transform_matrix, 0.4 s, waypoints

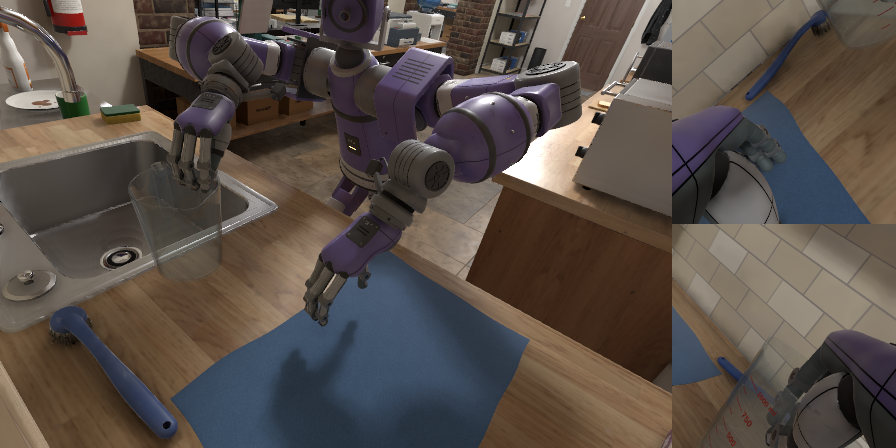R 615 133 163, 31 17 -93, 82 44 36, 0, tips 16 38 124, 22 52 125, 3 49 125, -13 55 121. L 549 369 52, 1 0 -100, -98 18 -1, 86, tips 15 4 125, 21 -97 125, 4 -97 125, -12 -98 122. Camera 912 606 472, -67 -48 -56, -64 76 11
right matrix: -0.471 0.824 0.315 0.615 0.882 0.439 0.171 0.133 0.003 0.358 -0.934 0.163; gripper: 0.000; thumb: 0.016 0.038 0.124; index: 0.022 0.052 0.125; middle: 0.003 0.049 0.125; ring: -0.013 0.055 0.121
left matrix: -0.177 -0.984 0.005 0.549 -0.984 0.177 0.000 0.369 -0.001 -0.005 -1.000 0.052; gripper: 0.086; thumb: 0.015 0.004 0.125; index: 0.021 -0.097 0.125; middle: 0.004 -0.097 0.125; ring: -0.012 -0.098 0.122

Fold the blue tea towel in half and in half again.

right matrix: -0.425 0.842 0.332 0.673 0.905 0.397 0.154 0.120 -0.002 0.365 -0.931 0.141; thumb: 0.017 0.056 0.117; index: 0.020 0.042 0.120; middle: 0.004 0.043 0.122; ring: -0.012 0.055 0.121
left matrix: -0.177 -0.984 0.007 0.551 -0.984 0.177 0.000 0.369 -0.001 -0.007 -1.000 0.024; middle: 0.004 -0.098 0.125
